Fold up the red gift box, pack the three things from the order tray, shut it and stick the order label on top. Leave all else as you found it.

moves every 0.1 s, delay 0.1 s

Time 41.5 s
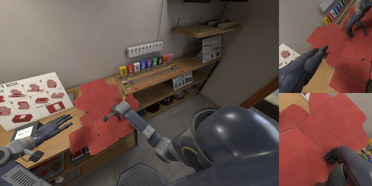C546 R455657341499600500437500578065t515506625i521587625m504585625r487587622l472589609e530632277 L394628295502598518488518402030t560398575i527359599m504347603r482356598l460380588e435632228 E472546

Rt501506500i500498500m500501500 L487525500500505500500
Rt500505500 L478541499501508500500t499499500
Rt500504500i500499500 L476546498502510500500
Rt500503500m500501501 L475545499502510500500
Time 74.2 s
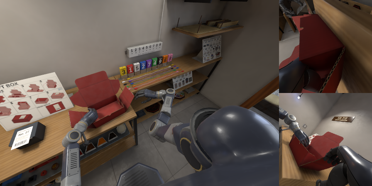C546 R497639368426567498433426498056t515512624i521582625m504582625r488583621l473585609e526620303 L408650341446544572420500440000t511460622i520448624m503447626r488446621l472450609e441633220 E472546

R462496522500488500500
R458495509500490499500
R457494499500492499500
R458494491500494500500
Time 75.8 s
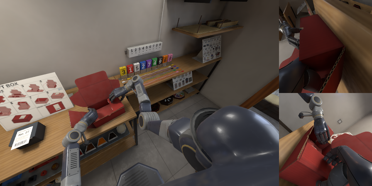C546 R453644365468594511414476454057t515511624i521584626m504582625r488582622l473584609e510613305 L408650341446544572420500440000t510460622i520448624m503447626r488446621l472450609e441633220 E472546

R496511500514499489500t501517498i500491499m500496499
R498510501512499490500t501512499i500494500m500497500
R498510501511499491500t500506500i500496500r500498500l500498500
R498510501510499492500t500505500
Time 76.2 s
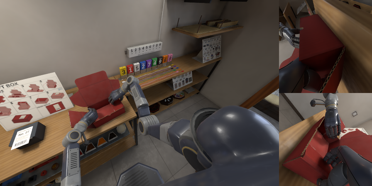C546 R453647366480594526413495451048t515516624i521579626m504579625r488578622l473579609e510616301 L408650341446544572420500440000t510460622i520448624m503447626r488446621l472450609e441633220 E472546

R499509501510499493500t500509499i500494499m500497499r500496500l500496500
R500509501510499494500t500511498m500496499r500496500
R500508502509499494500t501511499i500494500m500496500r500496500l500496500
R500507502508499495500t501511499i500494500m500497500r500497500
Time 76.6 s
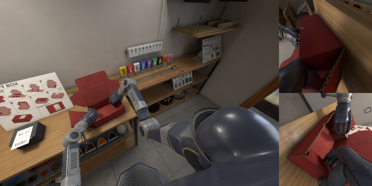C546 R453649367489591540414511450040t515520624i521575625m504575624r488573622l473575609e511619298 L408650341446544572420500440000t510460622i520448624m503447626r488446621l472450609e441633220 E472546

R500507502507499496500t501511498i499494499m500497500r500497500l500497500
R500506502505500498500t501513498i499493499m500496500r500497500l500497500
R501505502504500499500t501513497i500493499m500495499r500497500l500497500
R501505502504499499500t501514497i500493499r500497500l500497500
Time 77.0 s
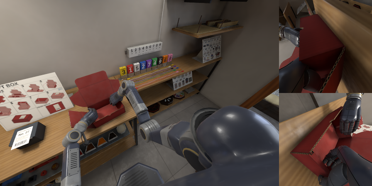C546 R454651368492587548415519451030t515526623i521570625m504571624r488570622l473572609e512620296 L408650341446544572420500440000t510460622i520448624m503447626r488446621l472450609e441633220 E472546

R501504503504499498500t501514497i500493499m500496500r500497500l500497500
R502504504504499500500t501514497i500492499m500497500l500497500
R503503505504499502500t501514497i500492499m500496500r500498500l500497500
R503502505t501514496i499491498m500496499r500497500l500497500
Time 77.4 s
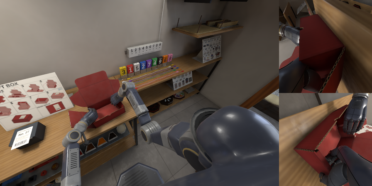C546 R456651370491584553416523451017t515534622i521565624m504566624r488567622l473568609e514622294 L408650341446544572420500440000t510460622i520448624m503447626r488446621l472450609e441633220 E472546

R501501503501500501500t501513496i499491497m500495499r500496500l500497500
R500501502499500504500t501512496i499490497m500495499r500496500l500496500
R500500501495500508500t500512496
R500499501493500511500t500514495i500492498m500497500r500498500e499499501
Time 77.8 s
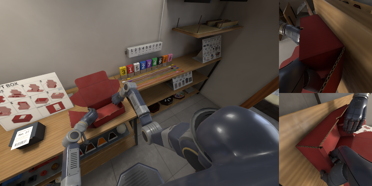C546 R456651370485585551415515450006t516539621i520559623m504560623r488562622l473564609e514622294 L408650341446544572420500440000t510460622i520448624m503447626r488446621l472450609e441633220 E472546

R500499501492500512500t501515495i500492498m500497500r500498500l500498500
R500498501492500513500t501516494i500491497m500496499r500498500
R500498501492500513500t501518493i500490496m500495498r500497500l500497500
R500498501492500513500t502519492i500488496m500493497r500495498
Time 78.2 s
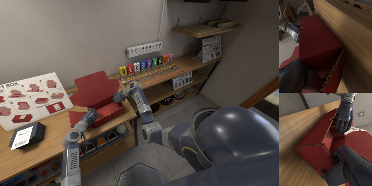C546 R457651370471585543414496449005t515540621i521558623m504560624r488561622l473562609e515622295 L408650341446544572420500440000t510460622i520448624m503447626r488447621l472450609e441633220 E472546

R500498501492500512500t502520491m500492497 L501515499
R499498501494500509500t503522490r501494498l500496499
R499498501t503523490
hold
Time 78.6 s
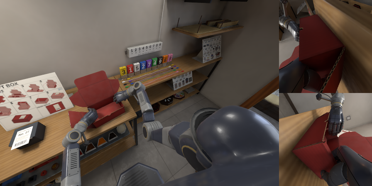C546 R456651370461585536416482449004t514539622i522556624m504559624r488561622l473564610e515621296 L408650341446544572420500440000t510460622i520448624m503447626r488447621l472450609e441633219 E472546

R499498501500501502500
Rm501492496
Rr500493497 Lt508473488i499515494r500503499
R498501501502501502500t503518493i499494498m500494497r500494497 L501514499t504487495i500507497m501504498r500501499
R497503500506501503500t502514496i499496499r500494498 L501512499t500501500i501500500m500499500r500499500
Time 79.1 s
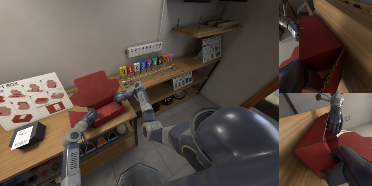C546 R456650370460584536416482449004t514539622i522556624m504559624r488561622l473564610e515621296 L408650341446544572420501440000t510460622i518448624m503447626r488447621l472450609e441633220 E472546

R497505499508502503500t502510497i499498499m500495498r500495498l500495499 L501511500t500501500i502499500m500498500r500498500l500498500
R498506499509502503500t502509498i500499500m501496498 L501509499t501502500i501497500m500497500r500497500l500496500
R499506498509502502500t502508498i499500500 L501507499t501503500i500496500m500496500r500496500l500495500
R499506498509501501500t501507498i500501500m500497498r501496498 L501506499t502509500i500490500m500489500r500491500l499488500
